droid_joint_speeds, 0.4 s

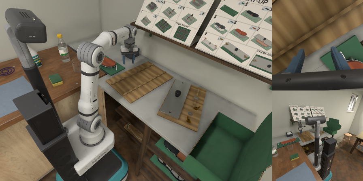R joints -16 7 91 0 82 -41, 502 131 119, 1 0 -100, -84 54 0, 56. Torso joints 293. Base. Camera -182 -516 711, 57 46 -68, 68 -73 8

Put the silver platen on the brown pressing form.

[0.51, -0.01, -0.02, 0.00, 0.05, -0.08, 0.49, 0.000, 0.000, 0.000, 0.000]
